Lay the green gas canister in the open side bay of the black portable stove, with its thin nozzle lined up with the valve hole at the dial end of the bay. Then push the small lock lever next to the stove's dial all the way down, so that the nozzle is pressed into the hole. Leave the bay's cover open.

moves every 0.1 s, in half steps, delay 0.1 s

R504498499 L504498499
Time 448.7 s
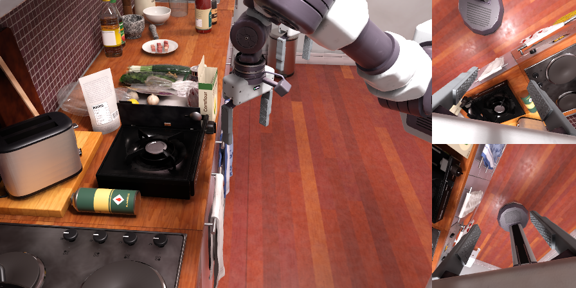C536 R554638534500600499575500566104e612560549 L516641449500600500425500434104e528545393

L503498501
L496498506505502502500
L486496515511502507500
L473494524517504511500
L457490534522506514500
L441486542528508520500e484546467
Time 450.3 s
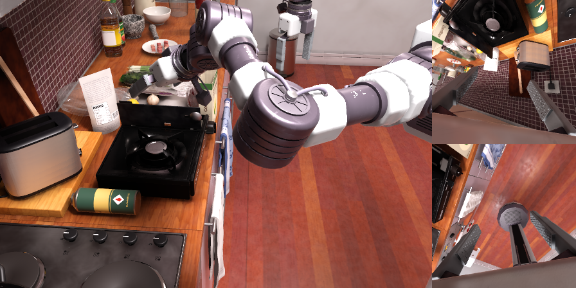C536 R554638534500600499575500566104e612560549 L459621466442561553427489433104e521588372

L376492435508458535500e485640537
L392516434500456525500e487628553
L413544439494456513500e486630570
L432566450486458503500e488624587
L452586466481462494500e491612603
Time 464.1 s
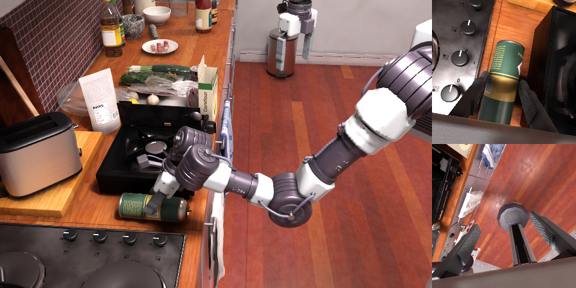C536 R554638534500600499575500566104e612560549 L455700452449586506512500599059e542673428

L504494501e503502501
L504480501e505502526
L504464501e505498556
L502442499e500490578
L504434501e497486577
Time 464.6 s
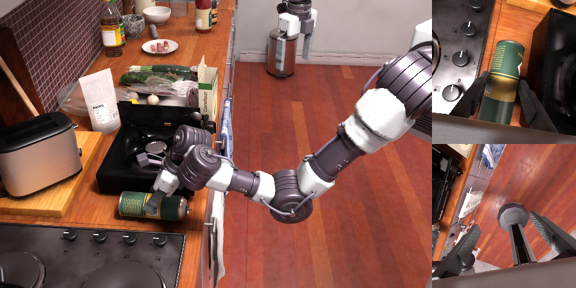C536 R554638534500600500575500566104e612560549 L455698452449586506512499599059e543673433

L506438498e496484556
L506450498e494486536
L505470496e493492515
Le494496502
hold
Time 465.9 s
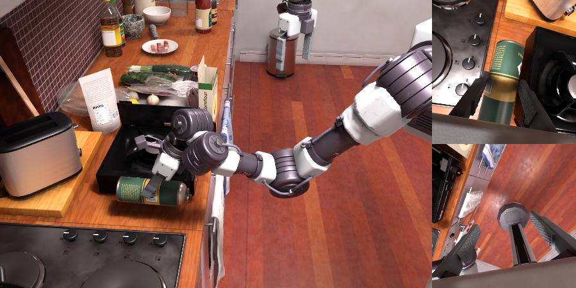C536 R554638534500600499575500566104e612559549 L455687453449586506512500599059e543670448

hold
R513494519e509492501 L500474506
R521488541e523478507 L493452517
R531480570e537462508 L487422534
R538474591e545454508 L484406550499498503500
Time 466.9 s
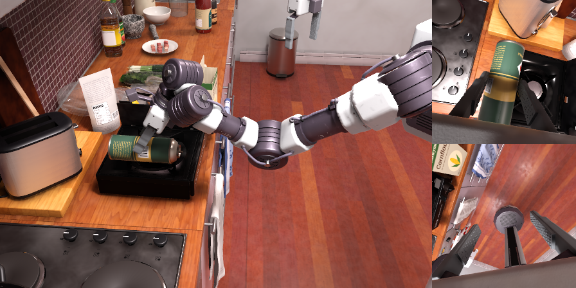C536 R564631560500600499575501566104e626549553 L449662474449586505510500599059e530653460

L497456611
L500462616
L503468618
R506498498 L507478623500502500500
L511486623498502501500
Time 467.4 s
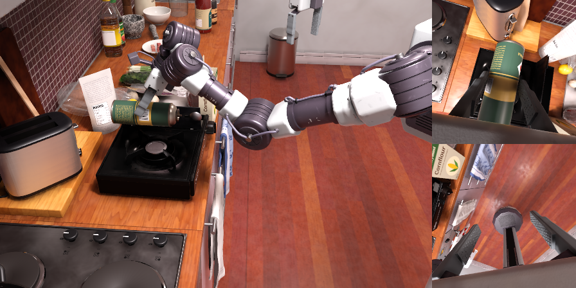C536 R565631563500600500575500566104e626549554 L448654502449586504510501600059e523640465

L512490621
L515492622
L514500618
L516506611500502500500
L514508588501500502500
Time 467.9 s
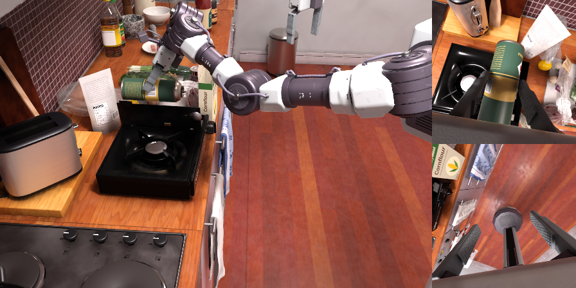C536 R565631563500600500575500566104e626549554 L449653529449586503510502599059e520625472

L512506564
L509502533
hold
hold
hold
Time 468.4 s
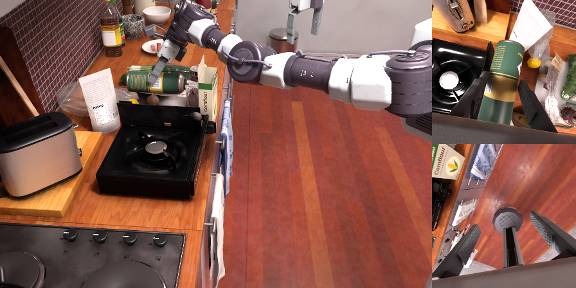C536 R565631563500600500575500566104e626549553 L450656543448585503509503600059e522613480

hold
hold
hold
R510500499 L512496498
hold
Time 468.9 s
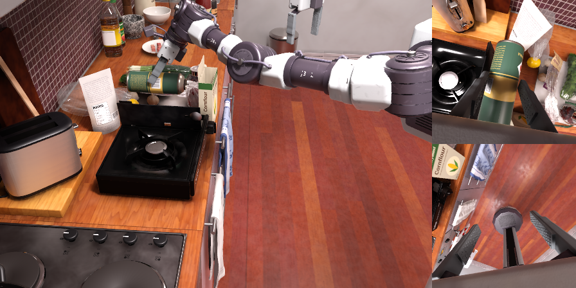C536 R565631563500600500575500566104e626549553 L450656543448586503510502599059e522613480

hold
hold
R504498499 L508496497
hold
R506500498 L508498497
R506508498e493516498 L507504495e503500508
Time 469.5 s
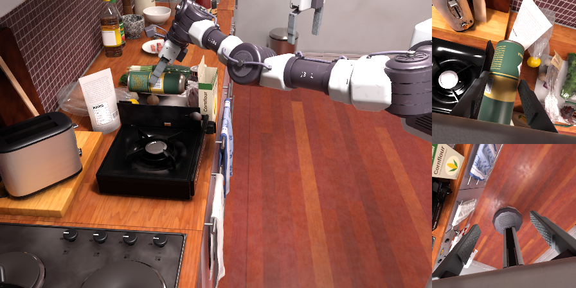C536 R565631563500600500575500566104e627549554 L450656543448586503510502599059e523614480

R506524498e493530498 L507520495e503516508
R504542499e491546499 L507538495e505532507
R504554499e491556503 L506550498e505540507
R504554499e491558503 L506552498e505542507
R504550499e492554501 L506546498e504540505
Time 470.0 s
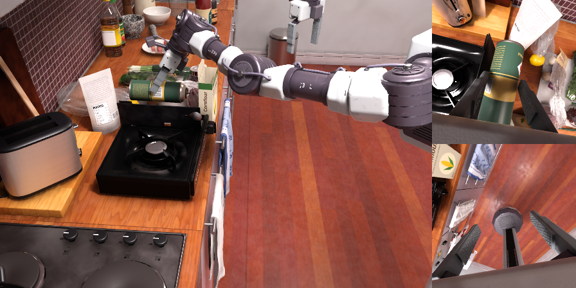C536 R566641563500600499575500566104e627559555 L450666543449586503510502599059e523623480

R504540499e492546496 L508536497e502536506
R506542498e492548496 L509536495e502536506
R506542498e493550498 L507540495e502536506
R506538498e492548496 L507536495e503534508
R504526499e493538492 L506524498e503524508
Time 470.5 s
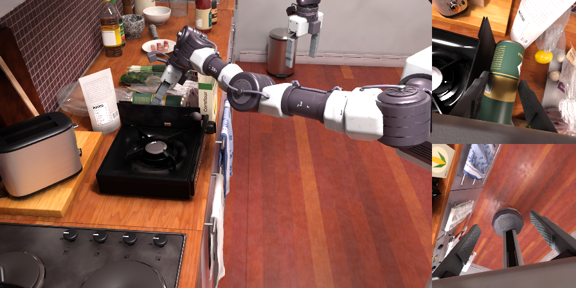C536 R566651563500600500575500566104e627567555 L451676543448586503510502599059e523632480

Le503508508
hold
L509492495
hold
hold
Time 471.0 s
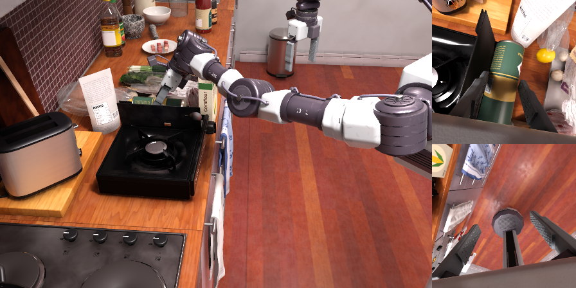C536 R566653563500600500575500566104e627572554 L451678543448586503510502599059e523637480

L503512497498502501500
L502528495496502499500
L504540494
L507540495
L505536496
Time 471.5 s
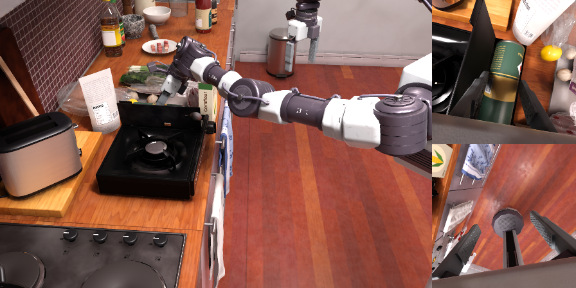C536 R566653563500600500575500566104e627572554 L450684542449586502511504599059e523637480

L503534497
L502530499
L504526499
L504520499
L506518498
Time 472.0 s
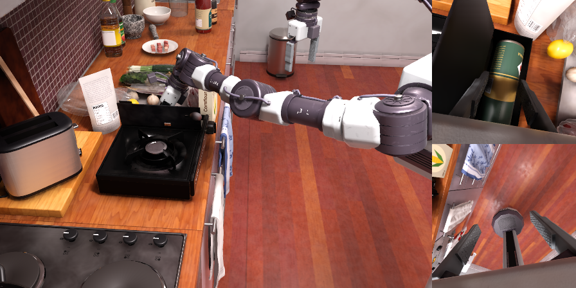C536 R566653563500600500575500566104e627572554 L449694543449586502511504599059e525639482

L508510497
hold
hold
hold
L509498497
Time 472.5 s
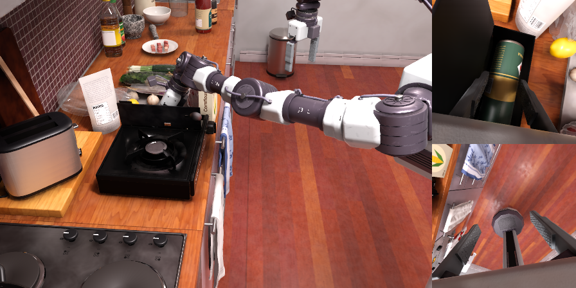C536 R566653563500600500575500566104e627572554 L449695543449586501510505599059e525639482

L512498498502502499510
L512498498502502499506
hold
L510498499501502502500
hold
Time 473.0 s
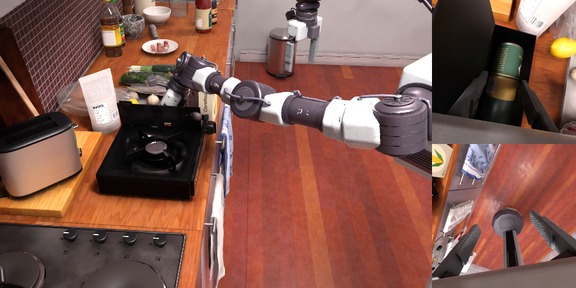C536 R566653563500600500575500566104e627572554 L449695542449586501510504599062e525640482

hold
L511496500502502499497
L510478499
L506454494503502501460
L503422490501502502460
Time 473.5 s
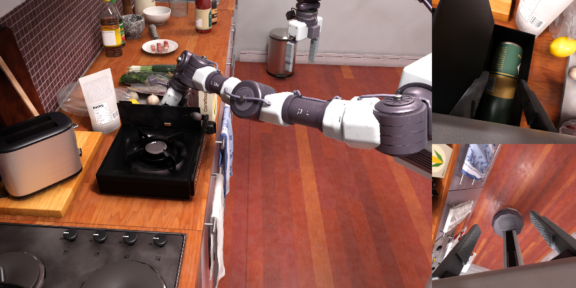C536 R566653563500600499575500566104e627572554 L450693543449586502510504599058e525640482

L503404484501500502460
L514392480501502502460e488486489
L531402479502506506462e493516486
L561442481504510511500e510568486
L586484480506514517500
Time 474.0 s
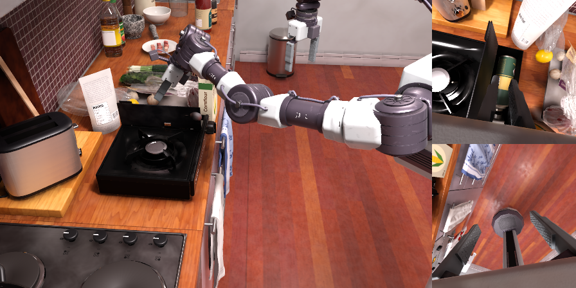C536 R566653563500600500575500566104e627572554 L455670539445583506514503599011e522643477

L608512481507516521500
L616516481508518523500
L620518479506518523500
L619520477506518523500
L601536473508518523500
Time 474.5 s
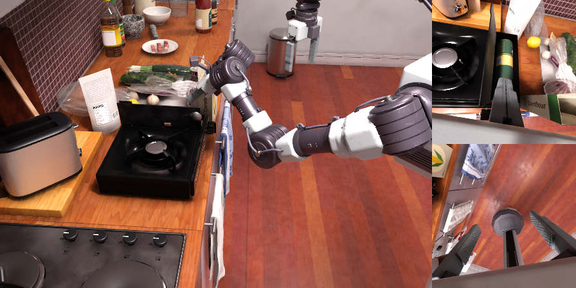C536 R566653563500600499575500566104e627572554 L478673535433572519527500596000e537670476

L577558467509520525500
L547566465507518521500
L526558470505516515500
L510538482503510508500
R502500499 L506520492
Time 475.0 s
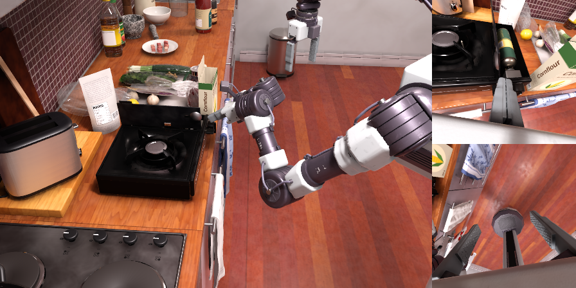C536 R566653563500600500575500566104e627572554 L491684528425558533540500592000e543689458

hold
L504500501
hold
L504502499
L504514499
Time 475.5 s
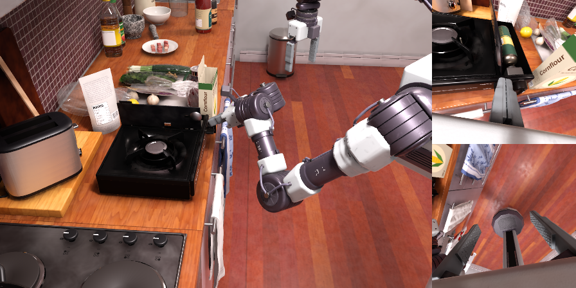C536 R566653563500600499575500566104e626572554 L491686527425558533541500591000e542689454

L503526501
L502532499
L502530499
L502530499
L502532499500500500500
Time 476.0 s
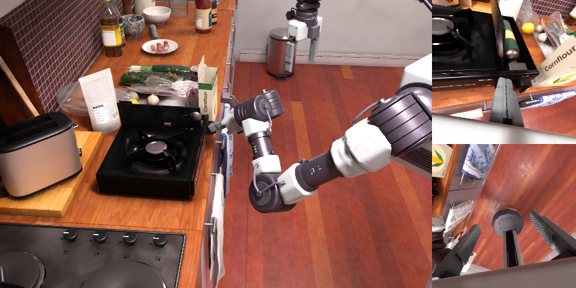C536 R566653563500600500575500566104e626572554 L492693528425557533541500591000e535686448

L502534499
L502530499
L504528499
L502524499
L502516499
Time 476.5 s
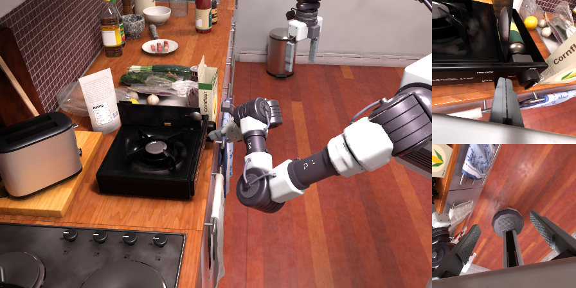C536 R566653563500600500575500566104e626572554 L492700528425557533541500591000e528681444

hold
hold
L504486501
L508462499499502498540e546544518
L512428492500504500540e574562529
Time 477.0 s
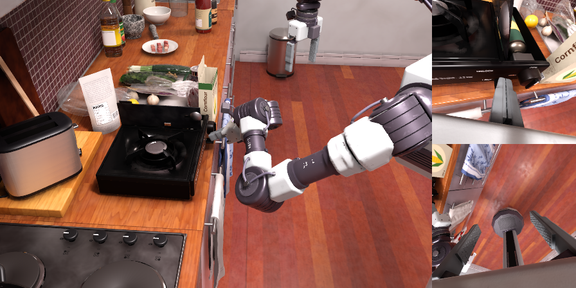C536 R565654563500600499575500566104e626572554 L492698528425557534541500591000e530683445

L519412476501506502540
L528410452501512504540
L533418429502518506540
L531430419502518506540
L527438421503516508540
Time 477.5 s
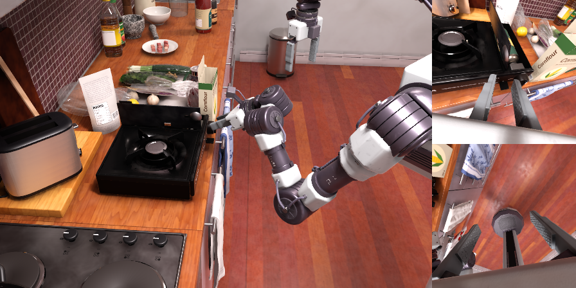C536 R566653563500600500575500566104e627572554 L497679517429556543552500586040e561699455

L523448433502514506540e606514548
L519458445502512506540e569506529
L513472464501508504540e531502510
L505486479501502502537e506502498
Le494500496
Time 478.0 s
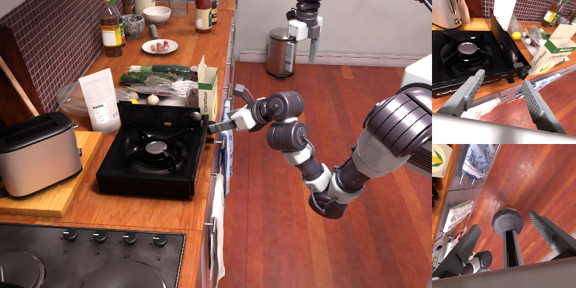C536 R566653563500600499575500566104e626572554 L501671506432553550559500581080e577701462

L501498496
hold
hold
hold
L499498496
L496498495
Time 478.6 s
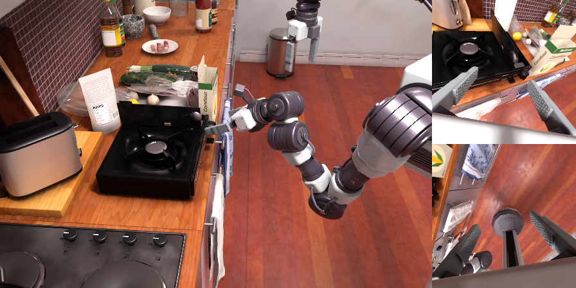C536 R566653563500600499575500566104e626572554 L501671506431553550559500581104e577701462

L497498497
hold
hold
hold
L501498497
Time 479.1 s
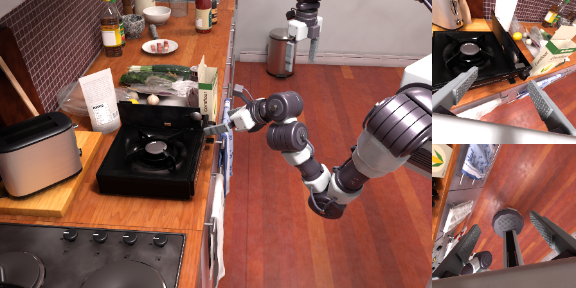C536 R566653563500600499575500566104e626572554 L500671506432553550559500581104e577701462

hold
hold
hold
hold
hold
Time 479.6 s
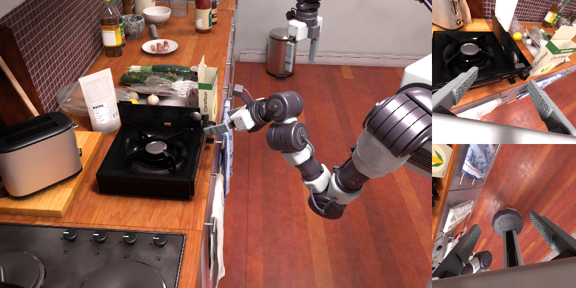C536 R566653563500600499575500566104e626572554 L500671506431553550559500581104e577701462

done
